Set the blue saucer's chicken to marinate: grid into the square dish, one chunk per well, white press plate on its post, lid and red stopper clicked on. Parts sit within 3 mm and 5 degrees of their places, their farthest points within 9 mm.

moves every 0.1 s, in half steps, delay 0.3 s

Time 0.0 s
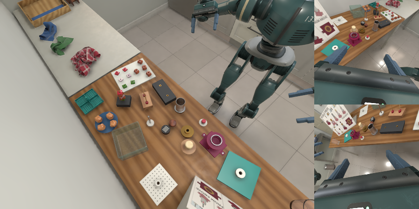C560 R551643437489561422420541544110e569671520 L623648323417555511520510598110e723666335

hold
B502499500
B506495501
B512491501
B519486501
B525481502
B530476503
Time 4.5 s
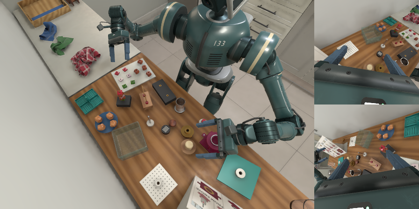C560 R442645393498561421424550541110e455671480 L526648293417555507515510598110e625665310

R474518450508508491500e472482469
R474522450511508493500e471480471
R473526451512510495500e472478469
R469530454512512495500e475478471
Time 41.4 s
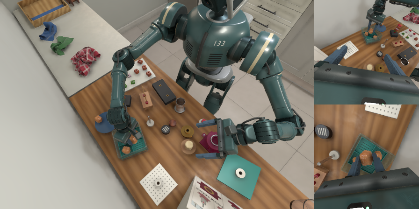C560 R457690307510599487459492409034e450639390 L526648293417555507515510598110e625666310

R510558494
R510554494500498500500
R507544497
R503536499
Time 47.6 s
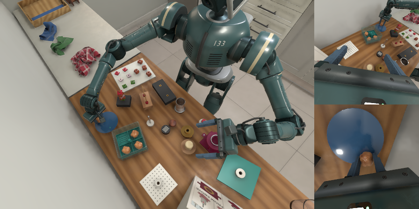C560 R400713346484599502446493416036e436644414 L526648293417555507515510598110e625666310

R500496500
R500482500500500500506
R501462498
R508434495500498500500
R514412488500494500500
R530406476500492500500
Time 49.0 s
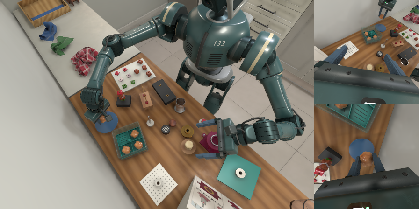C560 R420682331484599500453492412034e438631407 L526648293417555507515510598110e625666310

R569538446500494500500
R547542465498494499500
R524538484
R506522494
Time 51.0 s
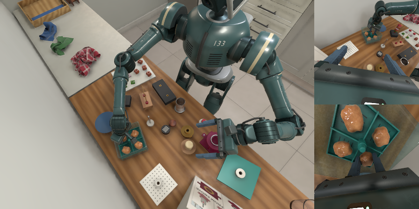C560 R440710315484599499457492410034e451644391 L526648293417555507515510598110e625666310

hold
R500500500500500500510
R500498500500500500504
hold
hold
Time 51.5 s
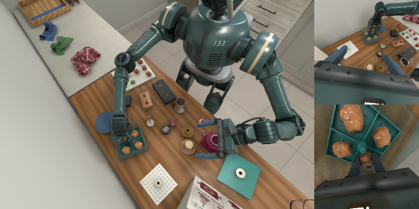C560 R440711316484599499457492410034e451644391 L526648293417555507515510598110e625666310

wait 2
R500482500 L489492491501494498460
R503462499 L472488481503488495460
R507434497 L449494465504480493460
R507416497 L432508450505474491460
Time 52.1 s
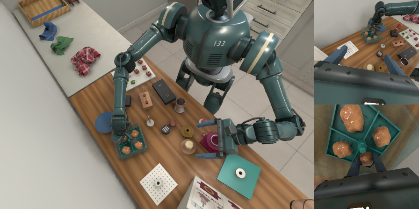C560 R440711316484599499457492410038e451644391 L526648293417555507515510598110e625666310

R495404501496504502500 L423522442506472490460
R479402511491508507500 L420534443505470487467
R460410525487512511500 L422548444505468487500
R446416533483514513500 L427556447505466487500
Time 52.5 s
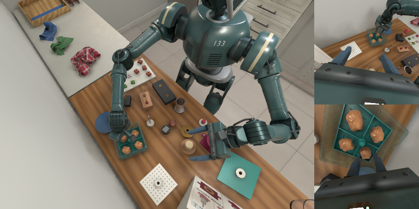C560 R440699315484599499457492410038e449639391 L516647287419559499503506600083e616663306

R436424537480514514500 L436566450506466490500
R433424539479514516500 L441574455506466490500
R433428542479514516500 L449586460506468490500
R433428542480516514500 L456590464505468487500
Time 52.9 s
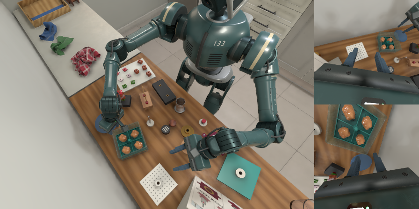C560 R433679319477597491451481415038e442630399 L500656275427567485482502598050e600662303

R434430540480514514500 L466598471505468487500e450522521
R438436538483514513500 L475600476504468489500
R452452530487510511500 L486604485506468490500
R468468518491506507500 L493596489506470490500
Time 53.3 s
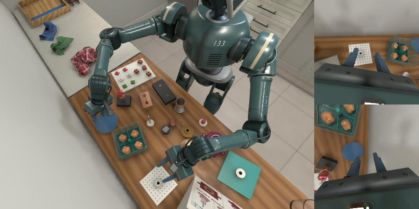C560 R419664327465592480446463425038e435625413 L489672267438573473460500592050e588663305

R486484508 L497572493505478491500
L499546497503486495500
R500500500 L500524500
hold
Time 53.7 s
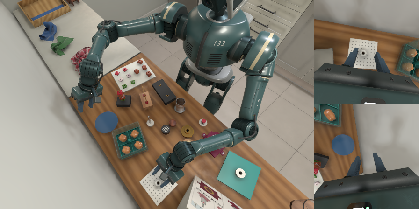C560 R408653333457586474444452433038e433622421 L485693263451579464441500580050e580668310

hold
hold
L500512496
L501526491501498498500
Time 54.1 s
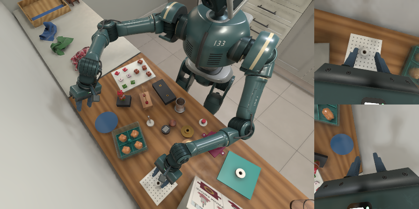C560 R408653333457586474444451433038e433622422 L485699263455581462436500577050e578670311

L497540489
L493542489
L492536493
L494524494
L497512498
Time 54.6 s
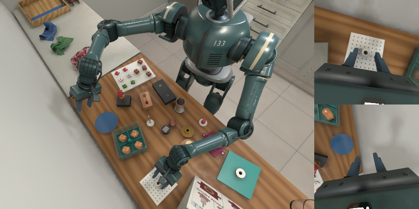C560 R408653333457586474444451433038e433622422 L485704261456582462435500576050e577670312

L498504499
hold
hold
L500498500502500501460
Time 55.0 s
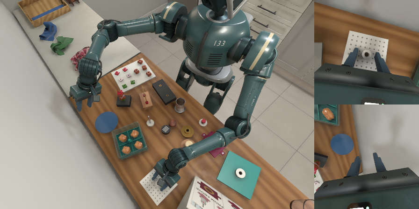C560 R408653333457586474444451433038e433622422 L484709260456582462435500576050e576671313

L500500500502500501460
L500500500500500500460
L500500500500500500463
hold
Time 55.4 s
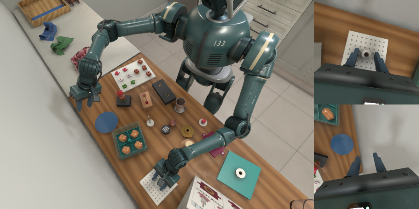C560 R408653333457586474444451433038e433622422 L484709260456582463435500576041e575671313

hold
L500498500
L500482500
L499462502500502500500
L496434507500506500500
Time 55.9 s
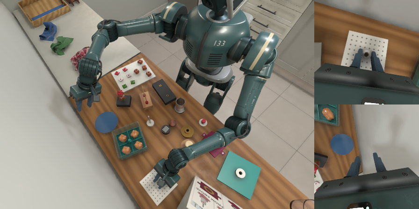C560 R408653333457586474444451433038e433622422 L484709260456582463435500576026e576671313

L494416515500510500500
L484406530500514500500
L475410546500516500500e482478494
L464422565500516500500
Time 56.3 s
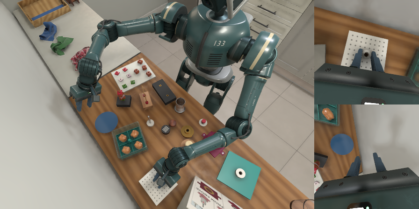C560 R408653333457586474444451433038e433622422 L483702260455582464436500577026e576669312

L458434578500516500500
L453452586500516500500
L451470590500516500500
L450488596500516500500
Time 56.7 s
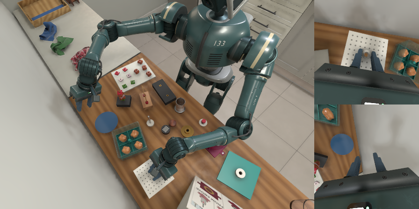C560 R408653333457586474444451433038e433622422 L479684269451582468445500584026e573664310

L449502598500516500500
L453524591500516500500
L459538576500514500500
L474542547500510500500
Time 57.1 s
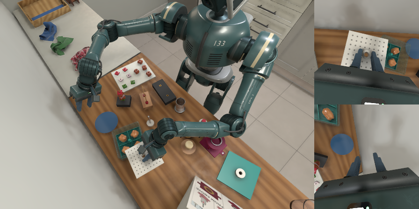C560 R408653333457586474444451433038e433622422 L469677288448581474455500589026e566662312

L487536525500508500500
L498522508
L499508502
hold
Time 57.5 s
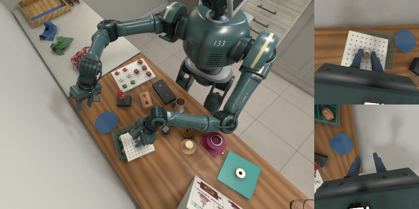C560 R408653333457586474444451433038e433622422 L460683303446582479464500593026e560665317

hold
L486500508
L470502515
L456504523499500502500e461494526
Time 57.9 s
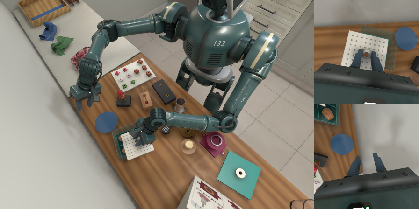C560 R408653333457586474444451433038e433622422 L460686304446582480466500594026e561666318

L452506525
L458512524
L469514517e478488513
L486520508e493492500
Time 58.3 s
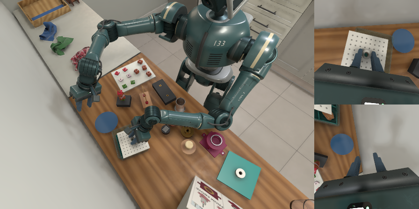C560 R408653333457586474444451433038e433622422 L453687308445581480466500594026e556665321

L496522502e503496495
L501528498
L501530498
L500528500
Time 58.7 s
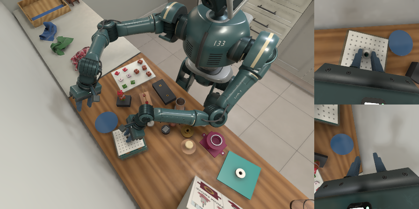C560 R408653333457586474444451433038e433622422 L447690311445581479466501594026e551663324

L500520500
L500510500
hold
hold
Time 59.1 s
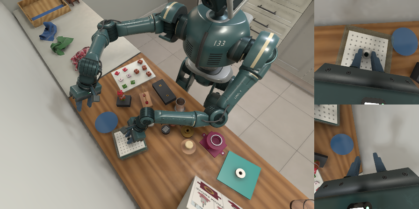C560 R408653333457586474444451433038e433622422 L447696311445581480465500594026e552664324

hold
L502500501
hold
L502500501
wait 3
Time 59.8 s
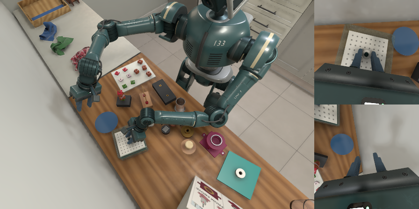C560 R408653333457586474444451433038e433622422 L448697311445581480466500594026e552665324

L500498500500500500516
hold
hold
hold
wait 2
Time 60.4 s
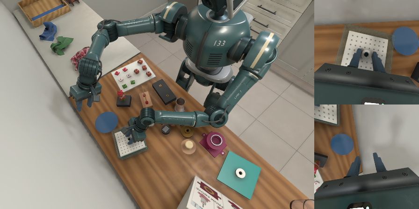C560 R408653333457586474444451433038e433622422 L448697311445581480466500594041e552665324

hold
L500480500500500500523
L502458501
L515432506500496500500
L531420511500492500500
L561430506500490500500
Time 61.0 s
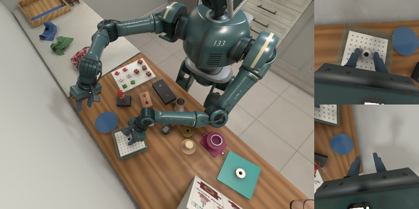C560 R408653333457586474444451433038e433622422 L448695311445581480466500594046e552664324

L587446498500488500500
L604468490501486498500
L608478483501486498500e572526469
L611490478501486498500
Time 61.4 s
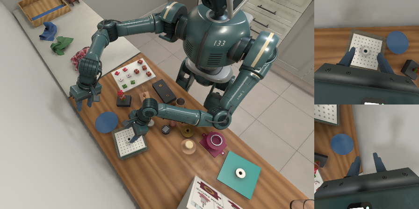C560 R408653334457586474444451433038e433622422 L457680312446581477461500592065e559662317

L610496475500486500500
L610500475501486498500
L611504473501486498500
L610508472501486498500
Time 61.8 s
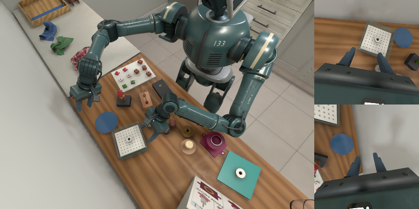C560 R408653333457586474444451433038e433622422 L476675309448581472453500588065e570666312

L612510469501486498500
L609512469503486499500
L608514467500486500500
L608516467500486500500e611502513
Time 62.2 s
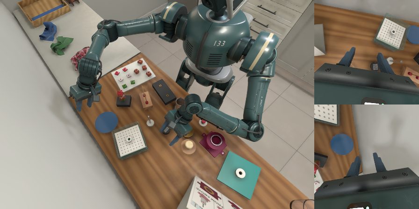C560 R408653333457586474444451433038e433622422 L499675304451581467444500583065e589670309

L607516466501486498500
L607518466501486498500
L607520466500486500500
L608522464500486500500
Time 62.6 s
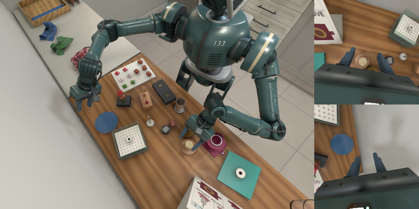C560 R408653333457586474444451433038e433622422 L522678298454581463436499577065e612670309

L606524463501486498500
L603526459501486498500
L601526460500486500500
L589524464500488500500
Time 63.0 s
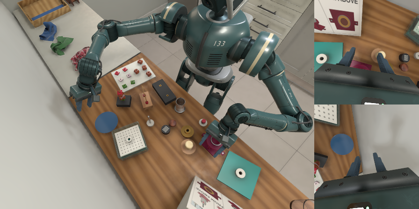C560 R408653333457586474444451433038e433622422 L547683289459581458428499569065e644660318

L574524470500490500500e536322514
Re500504500 L567526470500490500500e507334509
L575532461500488500500
L573542460501490498500
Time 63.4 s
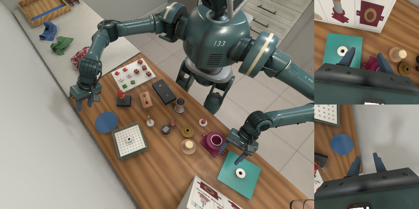C560 R408653333457586474444451433038e433622422 L565687282463581455422499563065e659638324

L551536461500492500500
L528532472500494500500
L509520485
hold
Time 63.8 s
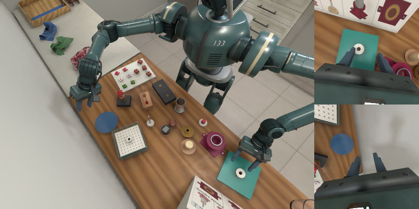C560 R408653334457586474444451433038e433622421 L579694275466581453418499557065e659613326

L500500500
hold
L500500500
L495510497
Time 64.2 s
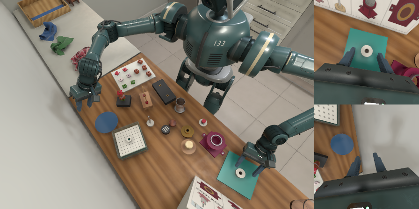C560 R408653333457586474444451433038e433622421 L583699271467581452416499555065e659615325

L490524494
L487538490
L491542488
L493536491499500497500
